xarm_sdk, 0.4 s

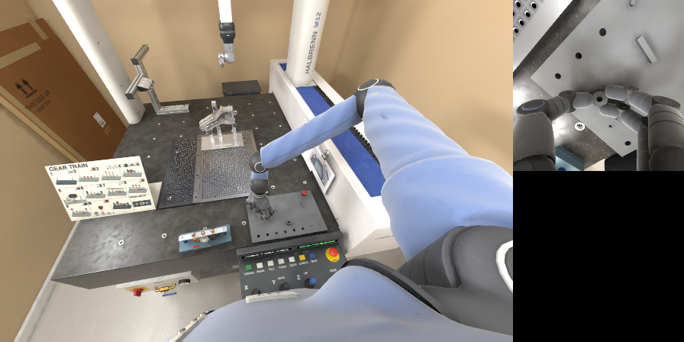R 572 -170 8, 0 0 -100, -78 -63 0, 13, tips 0 -20 158, 15 19 160, -15 12 159. Base. Camera 132 -29 873, 63 -18 -75, -28 -96 0
arm.set_servo_cartesian([572.2, -170.2, 7.9, -179.8, 0.1, -51.3])
arm.set_gripper_position(73)
arm.move_thumb(0.0, -20.2, 157.9)
arm.move_index(15.2, 19.1, 159.6)
arm.move_middle(-15.2, 11.9, 158.9)
base.move(0.0, 0.0, 0.0)

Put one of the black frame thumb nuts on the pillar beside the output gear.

arm.set_servo_cartesian([572.8, -169.6, 16.7, -179.7, 0.2, -51.3])
arm.set_gripper_position(0)
arm.move_thumb(0.0, -15.6, 155.8)
arm.move_index(15.2, 13.6, 158.1)
arm.move_middle(-15.2, 8.4, 157.1)
